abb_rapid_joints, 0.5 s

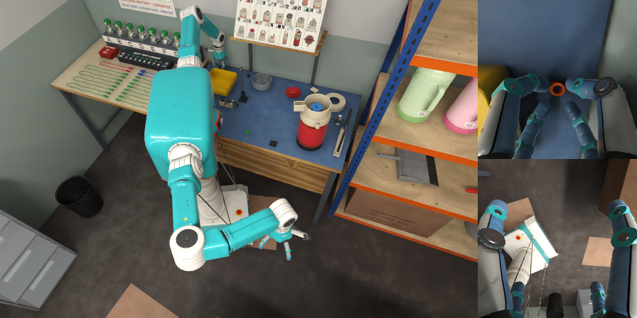R joints 18 105 -20 115 -79 81 8, 337 -495 979, 0 -2 -100, -96 -30 0, 126, tips 0 -72 123, 72 0 123, 0 73 123, -73 0 123. L joints 11 107 -77 78 -38 36 59, 145 744 785, 0 0 -100, -34 94 0, 29, tips 0 22 123, 21 0 123, 0 -21 123, -22 0 123. Torso joints 432. Base. Camera 234 -848 2019, -2 57 -82, 100 -7 -6
T_ROB_R: MoveAbsJ [17.9,104.7,-19.5,114.9,-78.9,81.2,7.7], vmax, fine, tool0;
T_ROB_R: g_MoveTo 126.1;
T_ROB_R: Set_thumb [0.0,-72.4,123.5];
T_ROB_R: Set_index [72.5,0.0,123.2];
T_ROB_R: Set_middle [0.0,72.7,123.3];
T_ROB_R: Set_ring [-72.6,0.0,123.2];
T_ROB_L: MoveAbsJ [10.6,106.7,-77.0,78.2,-38.0,36.0,59.2], vmax, fine, tool0;
T_ROB_L: g_MoveTo 29.1;
T_ROB_L: Set_thumb [0.0,21.6,122.8];
T_ROB_L: Set_index [21.0,0.0,122.7];
T_ROB_L: Set_middle [0.0,-20.9,122.6];
T_ROB_L: Set_ring [-21.6,0.0,122.8];
Set_torso [432.1];
Set_base [0.0,0.0,0.0];

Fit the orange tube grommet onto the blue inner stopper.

T_ROB_R: Set_index [72.7,0.0,123.4];
T_ROB_R: Set_middle [0.0,73.0,123.8];
T_ROB_R: Set_ring [-72.5,0.0,123.5];
T_ROB_L: MoveAbsJ [10.4,105.6,-77.1,77.2,-37.9,35.7,58.9], vmax, fine, tool0;
T_ROB_L: g_MoveTo 29.5;
T_ROB_L: Set_thumb [0.0,21.7,122.8];
T_ROB_L: Set_index [20.7,0.0,122.6];
T_ROB_L: Set_middle [0.0,-20.6,122.5];
T_ROB_L: Set_ring [-21.9,0.0,122.9];
